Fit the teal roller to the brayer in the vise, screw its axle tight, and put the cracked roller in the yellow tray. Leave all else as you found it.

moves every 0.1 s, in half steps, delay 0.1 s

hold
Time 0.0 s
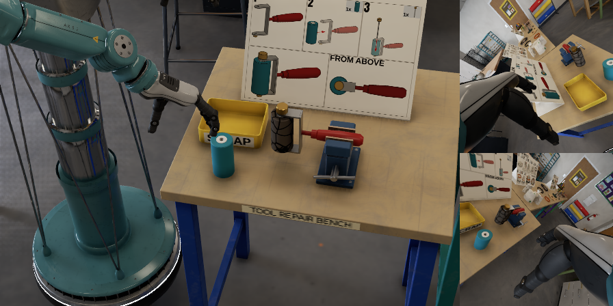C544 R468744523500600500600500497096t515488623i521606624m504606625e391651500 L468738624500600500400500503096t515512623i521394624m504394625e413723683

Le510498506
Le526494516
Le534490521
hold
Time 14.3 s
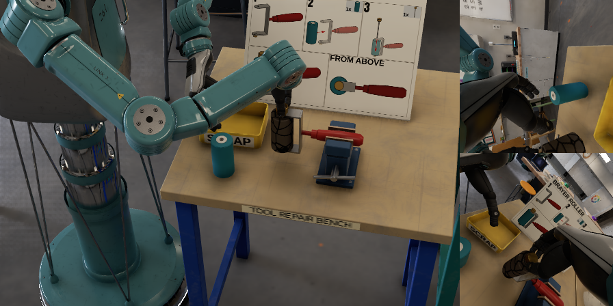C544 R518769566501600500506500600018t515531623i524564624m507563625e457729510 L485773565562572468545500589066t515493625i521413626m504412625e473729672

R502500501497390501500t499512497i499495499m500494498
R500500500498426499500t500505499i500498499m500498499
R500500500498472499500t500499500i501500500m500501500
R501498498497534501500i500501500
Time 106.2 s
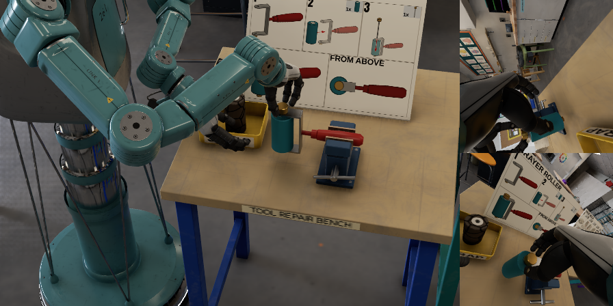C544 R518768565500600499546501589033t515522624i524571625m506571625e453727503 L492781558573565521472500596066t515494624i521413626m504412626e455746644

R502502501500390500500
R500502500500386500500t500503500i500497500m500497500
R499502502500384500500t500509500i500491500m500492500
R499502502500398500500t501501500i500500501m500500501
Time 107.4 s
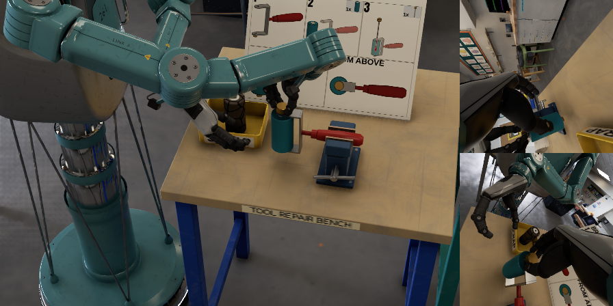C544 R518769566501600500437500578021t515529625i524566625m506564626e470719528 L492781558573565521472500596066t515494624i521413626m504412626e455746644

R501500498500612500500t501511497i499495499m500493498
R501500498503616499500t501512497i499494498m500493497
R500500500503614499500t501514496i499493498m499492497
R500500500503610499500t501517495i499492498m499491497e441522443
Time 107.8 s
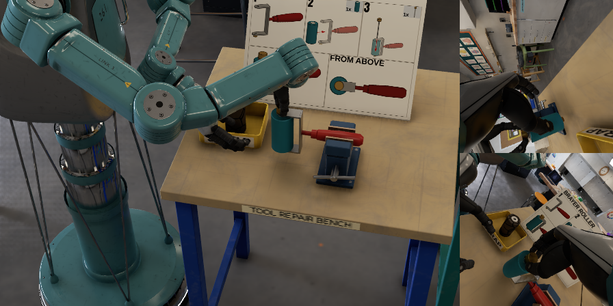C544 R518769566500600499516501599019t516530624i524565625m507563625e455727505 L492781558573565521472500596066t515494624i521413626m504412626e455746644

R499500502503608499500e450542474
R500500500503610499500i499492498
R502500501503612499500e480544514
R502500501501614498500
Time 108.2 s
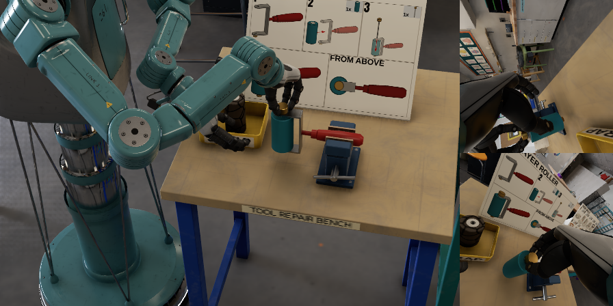C544 R518769565500600499581500558018t515530624i524564625m506562625e447735503 L492781558573565521472500596066t515494624i521413626m504412626e455746644

R502500501501616498500
R503500502500612500500t501514496i499494498m500494497e530526565
R503500502500576500500t500506498i499498499m500498499
R504500500500528500500t501500500i500501500m500501500
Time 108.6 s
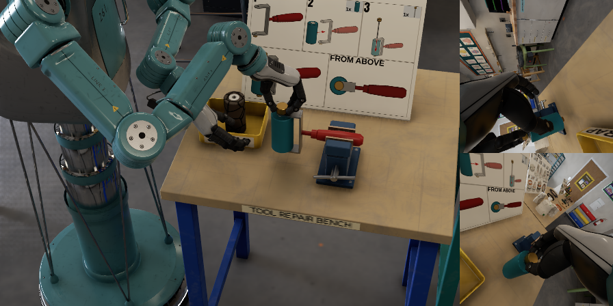C544 R518769566500600500599500483018t514529624i524563625m506562625e451741514 L492781558573565521472500596066t515494624i521413626m504412626e455746643

R503498499500466500500t501500500i500502500m500501500
R500498500497414501500t502500500i500503500m500502500
R500498500497388501500t501500499i500504500m500503500
R501496498500384500500t500496500i500506501m500507500
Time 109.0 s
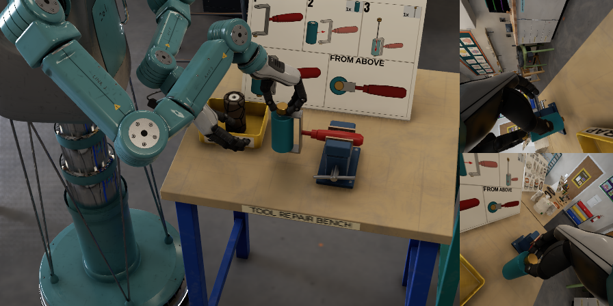C544 R518769566500600500600500505022t515527625i524565625m506563625e449738509 L492781558573565521472500596066t515494624i521413626m504412626e455746644

R501496498502388501500t500494500m500507500e504452463
R501498498502392501500t500496500i500503500
R503498499500392500500
R503498499501390498500
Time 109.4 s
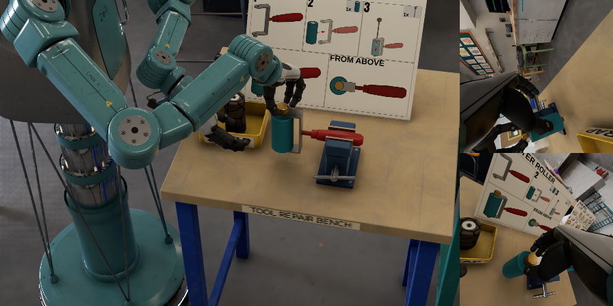C544 R518768565500600499558501582034t515522624i524571625m506571625e451729502 L492781558573565521472500596066t515494624i521413626m504412626e455747644

R502498501502388501500
R502500501502386501500m501499500
R501502503500384500500t500506500i500495500m501494500
R499504502498386499500t500511500i500490500m500490500
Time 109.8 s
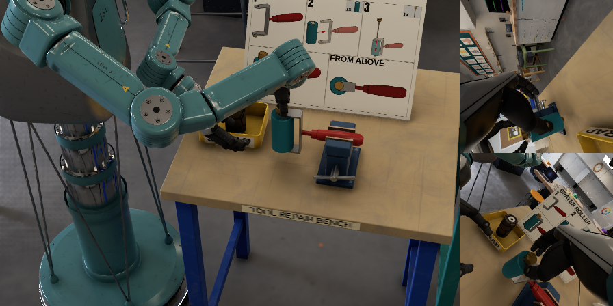C544 R518768566501600501480500598033t515522624i524571625m506571625e464724517 L492781558573565521472500596066t515494624i521413626m504412626e455747643

R499502502497414501500t500505499i500499500m500498499
R500500500497458501500t500499500i500499500m500498500
Rt500503499i499498499m500498499
R499500497t501511498i499493499m500493499
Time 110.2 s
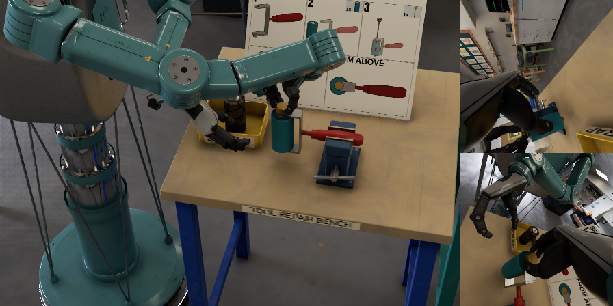C544 R518769566500600501435500576024t515527624i524567625m507565625e470719529 L492781558573565521472500596066t515494624i521413626m504412626e455747643

R501500498498530499500t501518496i499491498m499490497
R501502498500574500500t501511498i499494499m500493498e459528421
R499502497502604501500t501510497i499493498
R499500497502614501500t501512496m500493497
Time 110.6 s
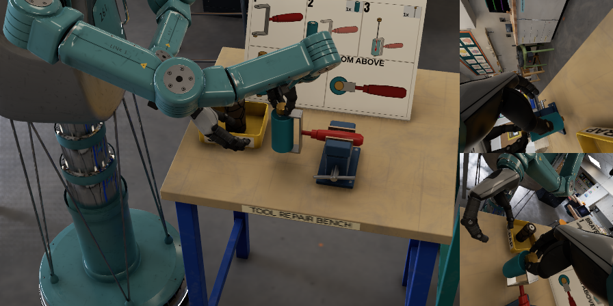C544 R518769566501600500464501593018t515530624i524565625m506563625e463724516 L492781558573565521472500596066t515494624i521413626m504412626e455746644

R501500498502616501500t501514496i499491498m499492497
R500500500503612499500t501516495m499491496
R499500502503610499500e445534459
R500502500503608499500i498491497e455550489
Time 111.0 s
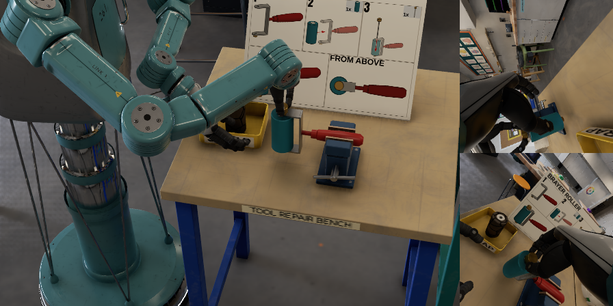C544 R518769566500600499535501594018t515530624i525564625m506563625e453728504 L492781558573565521472500596066t515494624i521413626m504412626e455746644

R502500501503610499500t502516495
R502500501500614500500
R502500501501596498500t501509498i499496499m500496499
R502500501501552498500t500501500i500499500m500499500
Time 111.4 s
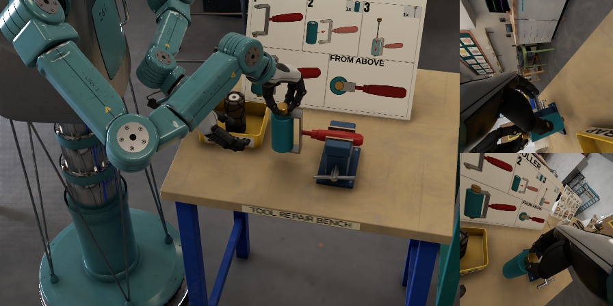C544 R518769566500600500592500540018t515530624i524563625m506562625e447737505 L492781558573565521472500596066t515494624i521413626m504412626e455746644

R503500499500496500500t500499500i500501500m500501500
R503500499499438502500i500502500m500502500
R501498498497402501500t501499500i500503500m500503500
R500496500500390500500t500499500i500503500m500503500
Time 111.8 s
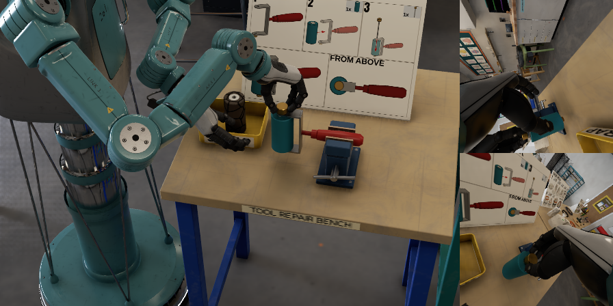C544 R518769566500600500589500546022t515527624i524565625m506564625e447735503 L492781558573565521472500596066t515494624i521413626m504412626e455746644

R502494501500388500500t500495500i500506500m500507500
R503496499500386500500t500496500
R500500500502384501500
R499502502502384501500
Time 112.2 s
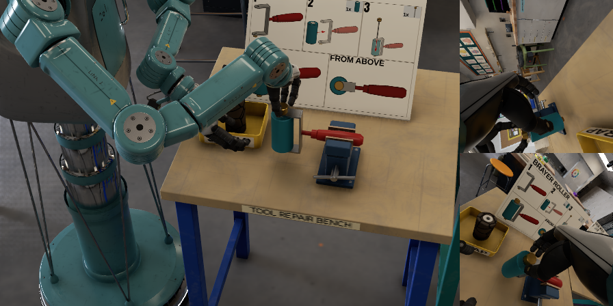C544 R518768565501600499528501596032t515523624i524571625m506570625e455729508 L492781558573565521472500596066t515494624i521413626m504412626e455746644

R501502503500384500500t500506500i499495500m501495500
R501502503498384499500i499489500m501490500
R499502502498402499500i500493500m500495500
R498500499499446502500t500505500i500499500m500495500
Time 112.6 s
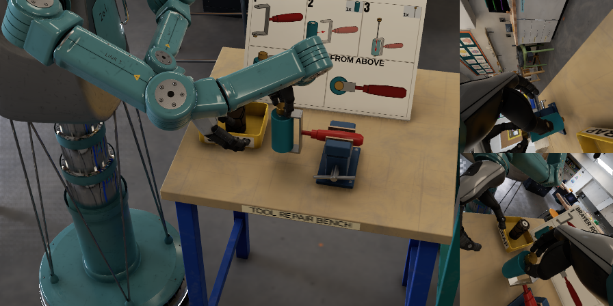C544 R518769566501600501448500585022t515528624i524565626m507565626e469721527 L492781558573565521472500596066t515494624i521413626m504412626e455746643

R499500497497482501500t500502499i500498499m500499499
Rt501509497i499494498m500495498
Rt501512496i499491498m499493497
R500500500499504502500t502515496i499490498m499492497
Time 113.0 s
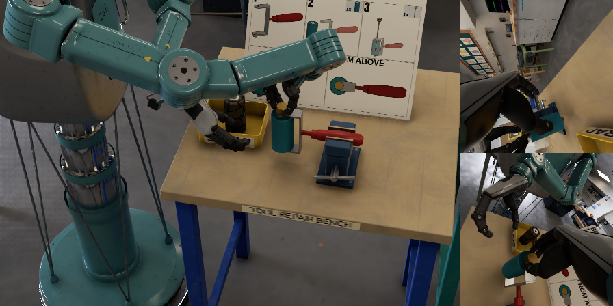C544 R518769566501600501435500576020t515530624i524565625m507564625e470720530 L492781558573565521472500596066t515494624i521413626m504412626e455746643

R501500498500534500500t503524492i498486496m499488495
R501502498500574500500t503525491m500488495
R499500497500598500500t503527490i497484495m500487495
R499500497500604500500t503530488i496483494m500485494
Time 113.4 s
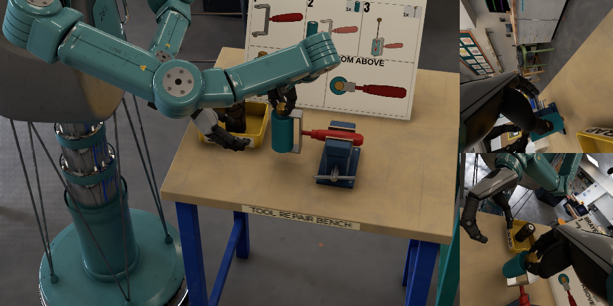C544 R518769566501600500465501594017t515531624i525564626m506562625e463726518 L492781558573565521472500596066t515494624i521413626m504412626e455746644

R500500500502600501500t504532486i496481493m499484493
R500500500503592499500i496482493e446518439
R500500500503578499500t504529488i497483494m500486494
R503500499503564499500t504526490i498485495m501488495
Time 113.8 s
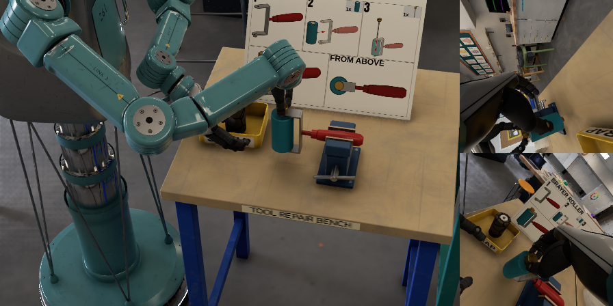C544 R518769566500600500526500596017t514531624i524563626m505562625e454730507 L492781558573565521472500596066t515494624i521413626m504412626e455746644

R503500499501540498500t505524491i498486495m500488495
R503500499500518500500t506517495i498491497m499492497
Rt506515495i497492497
R503500499500500500500t507516495
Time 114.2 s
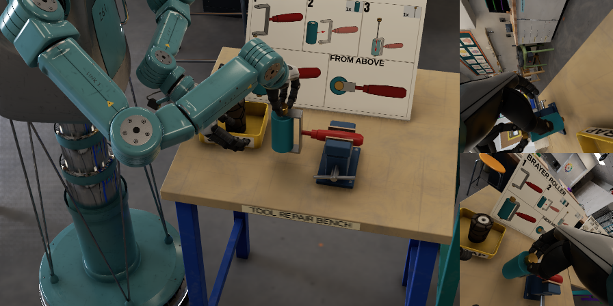C544 R518769566501600500555499583017t512530624i525562625m506562625e449732503 L492781558573565521472500596066t515494624i521413626m504412626e455746644

hold
Rt507521494i498489497m500491496
R500500500500512500500t508526490i497486495m500488494
R500500500499540502500t508527490i497485495
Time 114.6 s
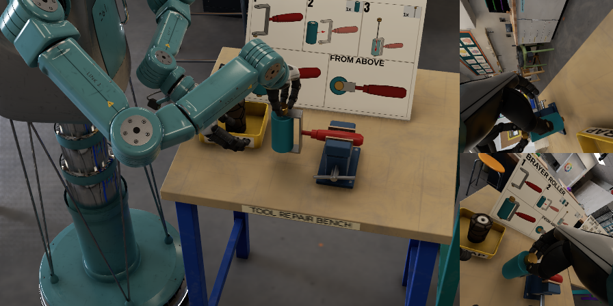C544 R518769566501600500555499583017t513530624i524563625m506561625e449732503 L492781558573565521472500596066t515494624i521413626m504412626e455746644

R500500500500560500500m500488495
R500500500500560500500
R502500501502546501500t509525491
R502500501502526501500t510523492i497487496m499489495
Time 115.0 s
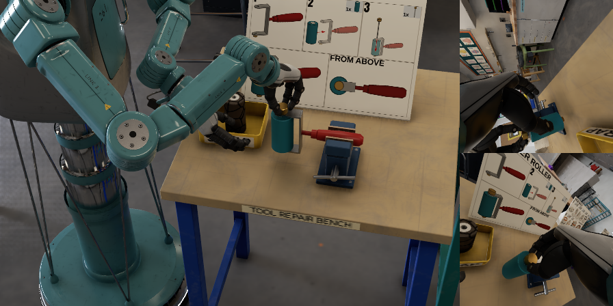C544 R518769566501600500582500557016t511530624i524562625m507562625e447734503 L492781558573565521472500596066t515494624i521413626m504412626e455746644

Rt511522493i498488496m499490496
Rt511520494i498489497m499492497
Rt511518495i498490497m499493497
R499500502500502500500t511516496m500494498
R499500502500522500500t511515496i497491497m500495498
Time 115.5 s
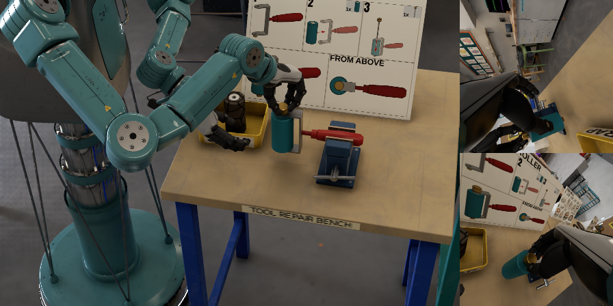C544 R518769565501600501586499551016t512530624i525562626m506560625e447734503 L492781558573565521472500596066t515494624i521413626m504412626e455746644

R499502502500548500500t510514496m500496498
R498502503500558500500t510513497i498492498m500497499
R499500506500552500500i499491497m500499499
R498500508500534500500t511515496i498490497m500499500
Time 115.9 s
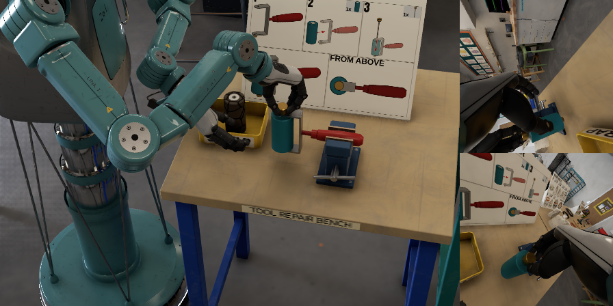C544 R519769565501600500596499526015t511530624i524563626m506558624e447737505 L492781558573565521472500596066t515494624i521413626m504412626e455746643

Rt511513496m500498499
Ri498491497
Rt511512497m500499499
hold
Rt507507499i499495499
